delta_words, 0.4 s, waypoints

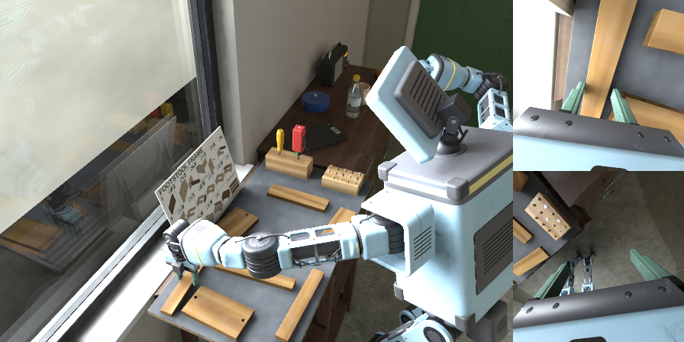R 511 940 1470, 1 100 0, 78 0 62, 110. L -269 1202 952, 0 100 0, 92 0 -40, 48. Base. Camera 2078, -2 62 78, 100 4 0

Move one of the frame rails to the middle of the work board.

R right 0 L right 129 up 34 away 54 cw 2 open 38 B500500500
